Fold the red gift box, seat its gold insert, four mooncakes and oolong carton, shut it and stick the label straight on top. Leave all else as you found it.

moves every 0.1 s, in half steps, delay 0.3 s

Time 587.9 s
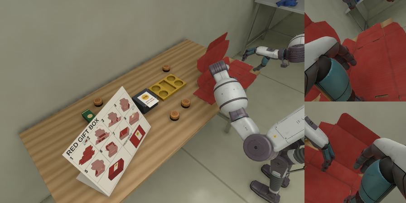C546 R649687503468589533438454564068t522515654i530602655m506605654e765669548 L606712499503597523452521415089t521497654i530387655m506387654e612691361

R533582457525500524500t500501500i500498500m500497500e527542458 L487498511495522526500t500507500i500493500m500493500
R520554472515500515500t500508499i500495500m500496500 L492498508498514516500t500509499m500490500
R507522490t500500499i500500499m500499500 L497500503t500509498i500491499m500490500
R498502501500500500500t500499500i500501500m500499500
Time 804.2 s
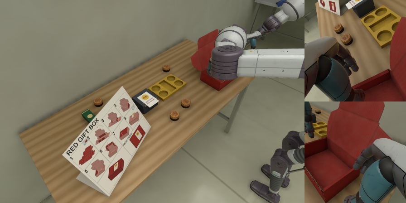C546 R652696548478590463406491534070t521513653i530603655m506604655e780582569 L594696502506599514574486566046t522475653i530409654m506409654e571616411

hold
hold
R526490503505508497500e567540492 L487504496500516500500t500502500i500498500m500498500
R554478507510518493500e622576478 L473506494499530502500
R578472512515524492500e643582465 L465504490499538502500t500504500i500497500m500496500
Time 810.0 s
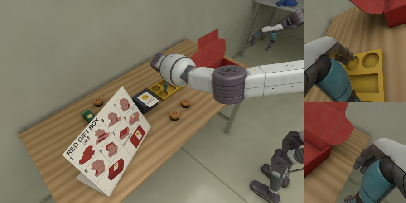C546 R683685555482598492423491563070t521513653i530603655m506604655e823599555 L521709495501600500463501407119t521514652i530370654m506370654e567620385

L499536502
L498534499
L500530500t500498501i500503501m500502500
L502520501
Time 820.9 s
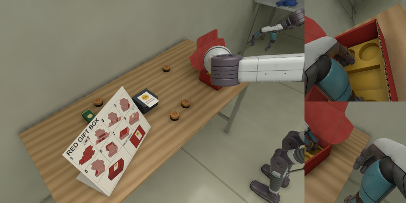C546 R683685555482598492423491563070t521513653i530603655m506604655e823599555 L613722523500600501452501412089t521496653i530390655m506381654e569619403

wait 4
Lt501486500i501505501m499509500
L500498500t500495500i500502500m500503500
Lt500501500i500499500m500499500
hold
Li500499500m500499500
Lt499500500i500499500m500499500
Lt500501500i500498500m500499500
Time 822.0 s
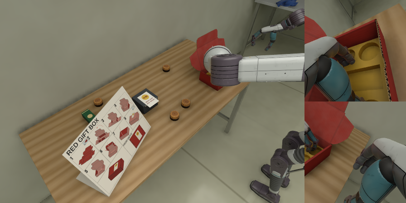C546 R683685555482598492423491563070t521513653i530603655m506604655e823599555 L613722523500600501452501412093t521497653i529389655m506380654e569619403

Lt500504500i500495500m500496500
L500498500m500496500
Lt500503500i500496500m500498500
Lt500503500i500496500
L500494500t500504500i500496500
L498488499
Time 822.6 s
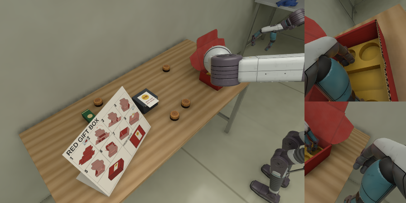C546 R683685555482598492423491563070t521513653i530603655m506604655e823599555 L613722523500600502452501412102t521502653i529383655m506375654e569619403

L498476499m500501500
L500466500t500499500m500502500
L502450501m500501500e493470494
L502440501t501493501i500503500m500502500e493462494
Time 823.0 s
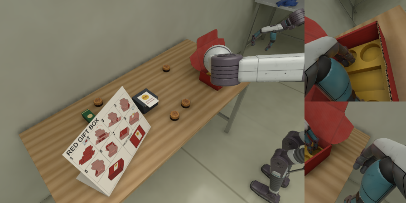C546 R683685555482598492423491563070t521513653i530603655m506604655e823599555 L612719523500600502452501412108t521506653i529379655m506376654e569618402

L500428500t500498500i500502500m500503500e493458490
L500420500t500497500i500503500m500506501e494458486
L500416500t500498499i500503499m500506500e494458486
L500418500t500498500i501500500m500501500e495460488
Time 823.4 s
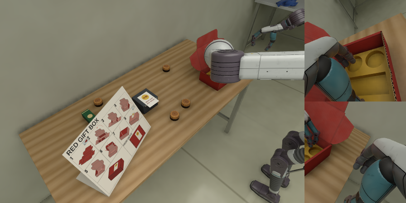C546 R683685555482598492423491563070t521513653i530603655m506604655e823599555 L613709523500600502452501412102t521502654i529381655m506378654e568613401

L500450500t500491501i500504501m500503500
L500480500t500498500i500502500m500501500
Lt500502500i500501500
Li500499499
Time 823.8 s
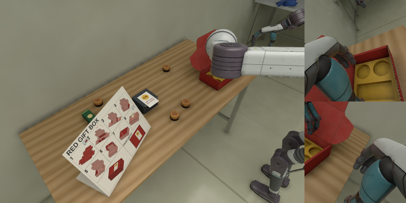C546 R683685555482598492423491563070t521513653i530603655m506604655e823599555 L613692523500600502452502412094t521498654i530383655m506383655e566603398

hold
hold
hold
L500502500
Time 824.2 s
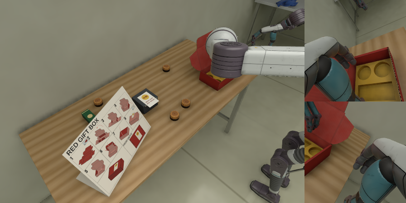C546 R683685555482598492423491563070t521513653i530603655m506604655e823599555 L612692523500600502452501412095t521500654i530385654m506384655e566603398

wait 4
Lt500502500i499497501m500507499
Lt500506500i496493501m500532489
Lt500510499i494493500m501550468
Lt501511498i494493498m502548452
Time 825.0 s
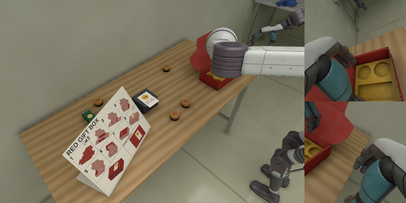C546 R683685555482598492423491563070t521513653i530603655m506604655e823599555 L613692523500600502452501412095t521500654i530385654m506384654e566603398

Li496493498m501527454
Lt500504499m501510478
Lm501503491
Lm500501495
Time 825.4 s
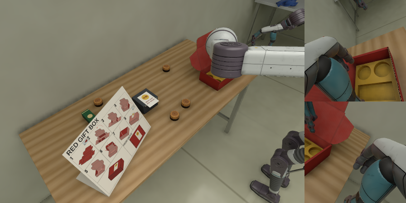C546 R683685555482598492423491563070t521513653i530603655m506604655e823599555 L612692523500600502452501412083t521510653i524376655m507436622e566603398

Lm500500495
hold
hold
hold
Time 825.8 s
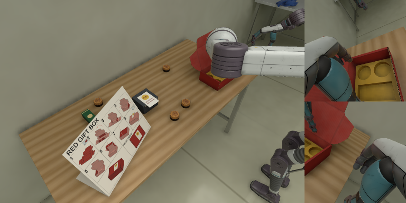C546 R683685555482598492423491563070t521513653i530603655m506604655e823599555 L612692523500600502452501412085t521514652i522371653m508446595e566603398

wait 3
L480504467503498505500t500495502i499505502
L462508435504496509500t500496501i499504501
L452510414505496512500t500497501e491490406
L452510414506496510500t500497500i500501500e495488407
L451510416504496509500t500497501i501500500e499492408
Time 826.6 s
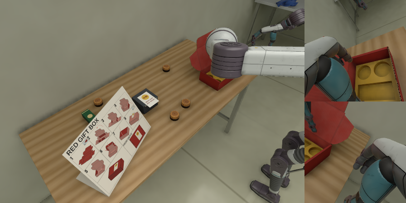C546 R683685555482598492423491563070t521513653i530603655m506604655e823599554 L611693522499600502452501412084t521513652i522371653m508446593e566603396

L452514418503496511500t500493502i500503501m500500498e503498409
L452512420503496511500t500497500i500498499m500500499e507500408
L452510418503494511500t500498500i500498499e510500405
L453510416503494511500t500494501i500504501m500500498e514500406
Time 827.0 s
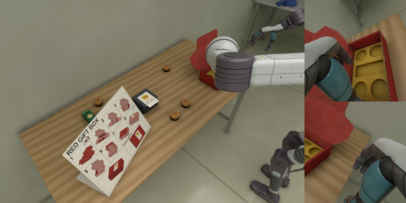C546 R683685554482598492423491563070t521513653i530603655m506604655e823599555 L601695504491599506455501411074t521508653i522381656m508446593e565602376

L454512414503496511500t500501499i500499499m500500501e518502407
L452510418503496511500t500499499i500501499e522500408
L452512418503496511500i500501499e526502410
L452512418503496511500t500497499i500502498e529502411
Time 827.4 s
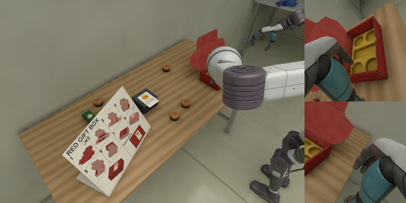C546 R683685555482598492423491563070t521513653i530603655m506604655e823599555 L591697487483598508458500409069t521503654i522381656m508446592e567602357

L452512418503496511500t500496500i500501498e533504414
L452510418503494511500t500495500e536504417
L451510417505494512500t500495500i500495499e538498415
L451512417505496512500t500489500i500503500m500500497
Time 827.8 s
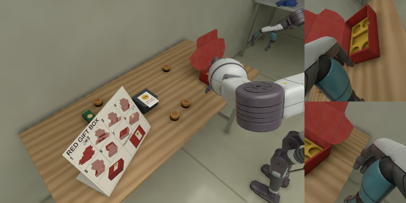C546 R683685555482598492423491563070t521513653i530603655m506604655e823599555 L580699471475596511460500408065t522501653i522386657m508446593e572602338

L452512418504496509500t500498500i500502500m501500500
L452510418504494509500t500498500i500506500m500500501
L456512421503494511500t500499500
L470508450
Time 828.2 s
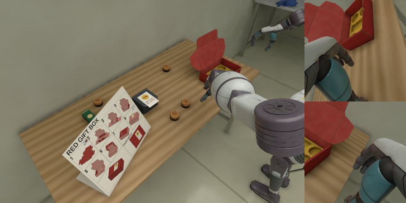C546 R683685555482598492423491563070t521513653i530603655m506604655e823599554 L569701452466593513464500407054t522492653i522388655m508446592e582603317

L488502482t499500500i500499500
Lt500495500i500504500m500500498
Lt500499500i499500500m500500499
Li499502500
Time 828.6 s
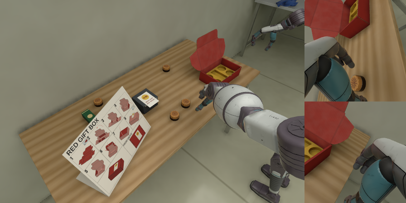C546 R683685554482598492423491563070t521513653i530603655m506604655e823599555 L561703439460591514467500406052t522491653i522392655m508446593e588603307

Lt500494500i500505500
L491502510t500501500i500501500m500500501
L475506530t500496500i500503500m501500500
L462510547t500504500i500498500m500500501
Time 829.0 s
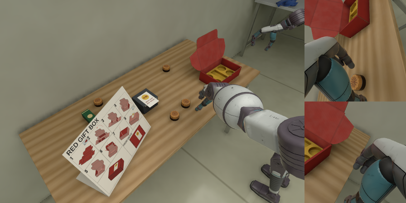C546 R683685555482598492423491563070t521513653i530603655m506604655e823599555 L561703439460591514467500406049t521489653i521393655m508446592e588603308

L460510555t500503500
L460510553e465496559
L461510549
L465512542
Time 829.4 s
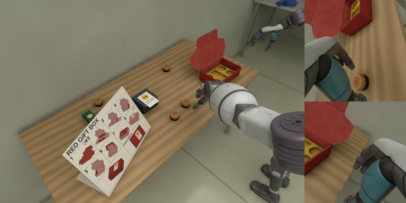C546 R683685555482598492423491563070t521513653i530603655m506604655e823599555 L557704444460591514467500406045t522487653i521396655m509446593e584603313

L474522532
L484526520
L493530510
L498532501
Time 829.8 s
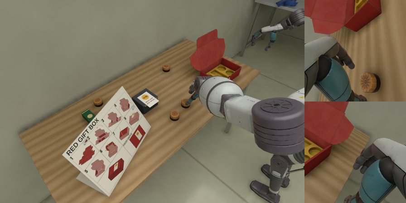C546 R683685555482598492423491563070t521513653i530603655m506604655e823598555 L549706455461591514467500406049t521490653i521394655m508446593e577603325

L498534499
L501532498t500499500i500498500
L502526501t500495500i500502500m500500499
L500518500t500498500i500499500m500500499
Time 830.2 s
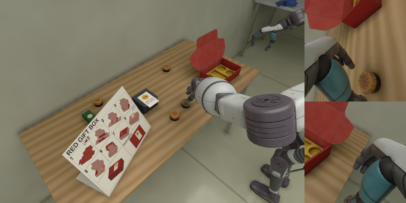C546 R683685555482598492423491563070t521513653i530603655m506604655e823598555 L547712458460591514467500406049t521490653i521394655m508446593e575605330

Lt500498500i500502500m501500500
L500502500t500499500i500500499m500500501
L500502500t500493500i500506500m500500498
L500502500t500498500i500500499m499500500
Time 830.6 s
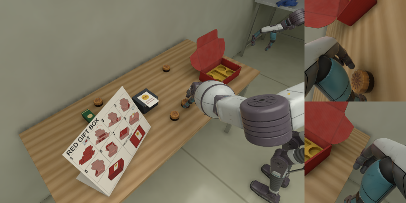C546 R683685555482598492423491563070t521513653i530603655m506604655e823598555 L547718457460591514467500406046t521487653i521395655m508446593e574607332

Lt500499500i500503500
Lt500499500i500502500m500500501
Lt500493499i500508500m501500498
Lt500498500i500502500m501500500
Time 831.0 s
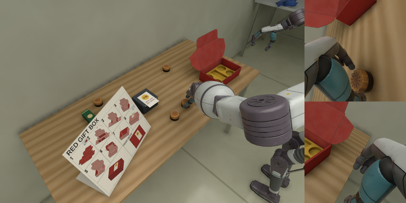C546 R683685555482598492423491563070t521513653i530603655m506604655e823598555 L547719457460591514467500406041t521483653i521397654m508446592e574607332

Lt500499500i500502500
Lt501495500i501506500m500500499
Lt501488499i502513499m500501496
Lt501485498i502515498
Lt500487498i501512498m500500496
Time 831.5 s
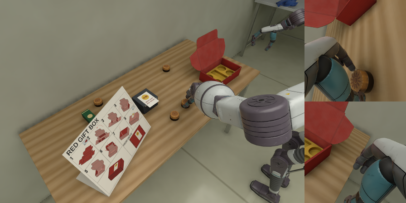C546 R683685555482598492423491563070t521513653i530603655m506604655e823598555 L547718457460591514467500406036t521480653i521402655m509446592e574607332

Li501512498m500500496
Lt501487498i501513498m500500496
Lm500500496
Lm500500496
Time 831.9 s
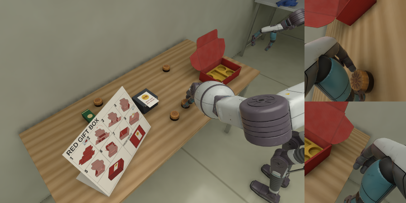C546 R683685555482598492423491563070t521513653i530603655m506604655e823598555 L547719457460591514467500406031t521478653i522405654m509447588e574607332

hold
Lm500499497
hold
hold
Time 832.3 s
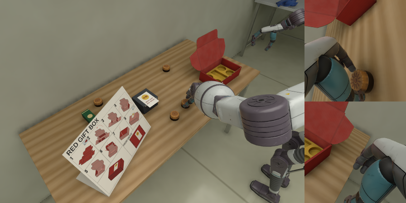C546 R683685555482598492423491563070t521513653i530603655m506604655e823598555 L547719457460591514467500406032t521478653i521405654m509446583e574607332

L500486500m500499499
L500470500
L500448500e504476485
L500434500
L500416500
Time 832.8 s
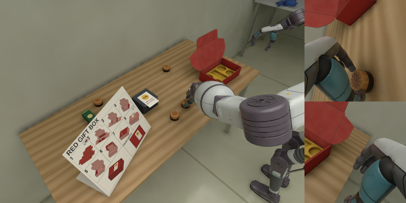C546 R683685555482598492423491563070t521513653i530603655m506604655e823599555 L547718457460591514467500406032t522478653i521405654m509445579e575607332

L500410500
L500438500
hold
hold
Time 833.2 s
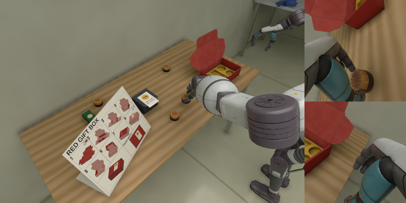C546 R683685555482598492423491563070t521513653i530603655m506604655e823599555 L547702458460590514467500406032t522478653i521405654m509444579e577602326

hold
hold
hold
L532494534498496501500
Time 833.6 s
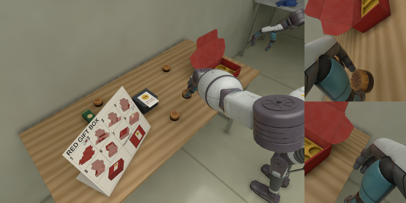C546 R683685555482598492423491563070t521513653i530603655m506604655e823599555 L547697457460591514467500406032t522478653i521405654m509444579e577601325

L561490569496492501500
L580488591493490502500e466500576
L579490589493490502500
L579488589493490502500
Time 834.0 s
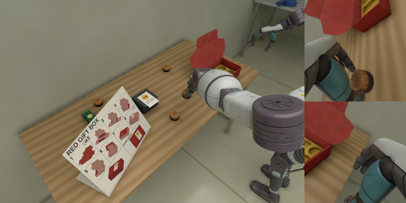C546 R683685554482598492423491563070t521513653i530603655m506604655e823599554 L551697461460591512468499405032t522478653i521405654m509444579e575602330

L578490584494490500500
L576488586494490500500e475510605
L577488586493490502500e477506610
L579488589493490502500e483504620
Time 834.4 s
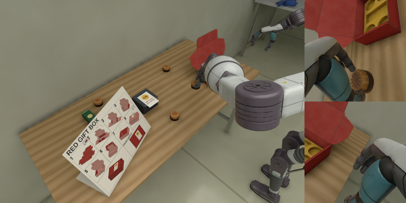C546 R683685555483598492423491563070t521513653i530603655m506604655e823599555 L565695477458591505475494403032t522478653i521405654m509444579e570603343

L579490587493490502500e489506621
L576486586495490503500e496504626
L576490584493490502500e502504627
L577490586493490502500e509504631
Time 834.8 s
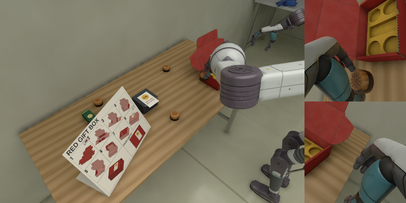C546 R683685555483598492423491563070t521513653i530603655m506604655e823598555 L582693496457590497483488402032t522478653i521405654m509444579e565605373

L573488581494492500500e515502623
L548494551496496501500e511502578
L517496519499498502500e504500528
hold
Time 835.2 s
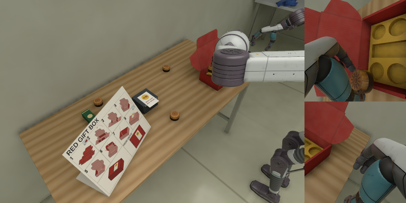C546 R683685555483598492423491563070t521513653i530603655m506604655e823599555 L598690514457590489490484402032t522478653i521405654m509444579e567605399

hold
hold
hold
L501500502
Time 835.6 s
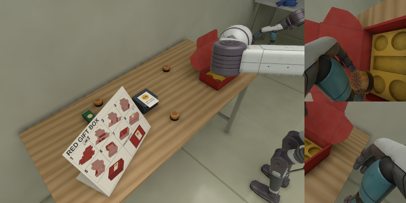C546 R683685555482598492423491563070t521513653i530603655m506604655e823599555 L602689518456589488492483402032t522478653i521405654m509444579e568605403

L501500502
hold
hold
hold
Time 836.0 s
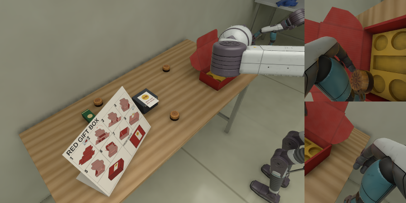C546 R683685555482598492423491563070t521513653i530603655m506604655e823599555 L602690518456589488492483402032t522478653i521405654m509444579e567606403

L500500500
L489522501
L470560502
L460588501e504542495
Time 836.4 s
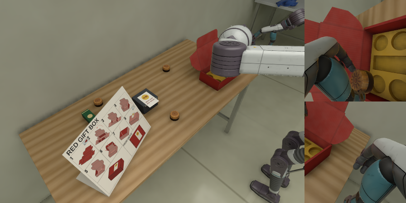C546 R683685555482598492423491563070t521513653i530603655m506604655e823599555 L602690518456589488492483402032t522478653i521405654m509444579e568606403

L464588502e504540499
L476568504e504532501
L489550501
L498530501
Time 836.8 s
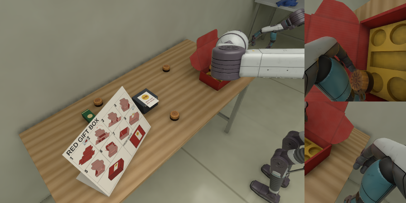C546 R683685555482598492423491563070t521513653i530603655m506604655e823599555 L597700518457589487492482402032t522478653i521405654m509444579e568611403

L501518502
L501512502
L500508506
L500504506502500499500
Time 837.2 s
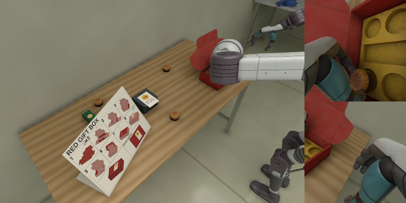C546 R683685555482598492423491563070t521513653i530603655m506604655e823599555 L594711519456589488492482402032t522478653i521405654m509444579e569617403

L501502504506500500500
L499502498511500499500
L500504494515500498500
L499506489517500499500
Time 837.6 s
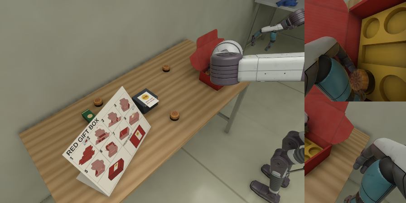C546 R683685555482598492423491563070t521513653i530603655m506604655e823599555 L594713520457590489492484402032t522478653i521405654m509444579e569619403

L499508489517500499500
L498508493515500500500
L500512494510502501500
L501512496
